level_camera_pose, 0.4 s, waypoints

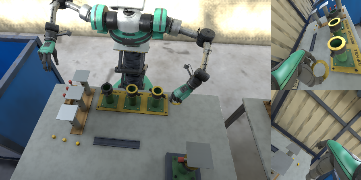R -477 682 664, -2 88 -48, -3 -48 -88, 94, tips 15 -8 124, 24 101 125, 6 102 125, -10 40 66, -21 39 60. L 240 865 552, 0 100 4, 90 -1 44, 36, tips 15 -12 125, 15 -80 125, 6 -46 62, -11 -43 56, -22 -42 51. Base. Camera 1074, -1 81 58, 100 1 0
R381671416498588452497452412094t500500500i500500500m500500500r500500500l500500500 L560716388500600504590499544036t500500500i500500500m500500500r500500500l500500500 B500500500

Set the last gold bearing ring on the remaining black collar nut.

R381671416498588452497452412095r500500499 L526701396499600508598499521021t503466492i504532492l501500500
